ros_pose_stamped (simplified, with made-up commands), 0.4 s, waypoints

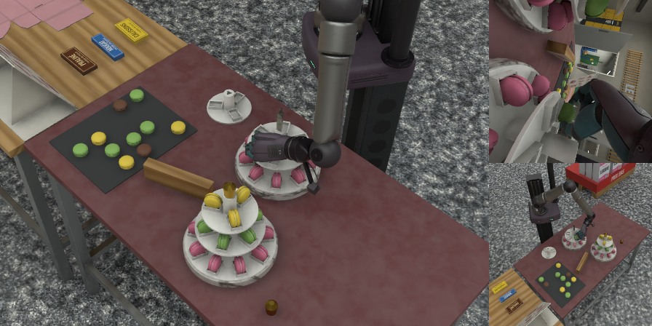R 356 280 121, 4 -86 -51, 100 5 -1, 23, tips 15 21 124, 15 72 125, 6 45 63, -10 43 56, -22 42 51. Base. Camera 665 1454 1439, -15 -64 -75, -98 22 1
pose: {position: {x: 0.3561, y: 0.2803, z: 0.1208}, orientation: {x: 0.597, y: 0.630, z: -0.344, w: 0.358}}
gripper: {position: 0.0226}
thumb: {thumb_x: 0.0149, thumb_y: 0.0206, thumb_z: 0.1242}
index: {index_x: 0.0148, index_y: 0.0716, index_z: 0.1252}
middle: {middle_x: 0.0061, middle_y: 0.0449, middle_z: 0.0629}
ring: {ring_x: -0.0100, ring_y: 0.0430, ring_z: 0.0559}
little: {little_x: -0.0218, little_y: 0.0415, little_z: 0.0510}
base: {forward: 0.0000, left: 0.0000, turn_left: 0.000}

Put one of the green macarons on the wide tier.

pose: {position: {x: 0.3569, y: 0.2797, z: 0.1329}, orientation: {x: 0.597, y: 0.630, z: -0.344, w: 0.358}}
gripper: {position: 0.0312}
thumb: {thumb_x: 0.0153, thumb_y: 0.0140, thumb_z: 0.1243}
index: {index_x: 0.0147, index_y: 0.0787, index_z: 0.1253}
middle: {middle_x: 0.0061, middle_y: 0.0439, middle_z: 0.0659}
ring: {ring_x: -0.0099, ring_y: 0.0420, ring_z: 0.0579}
little: {little_x: -0.0213, little_y: 0.0414, little_z: 0.0515}
base: {forward: 0.0001, left: -0.0001, turn_left: 0.000}
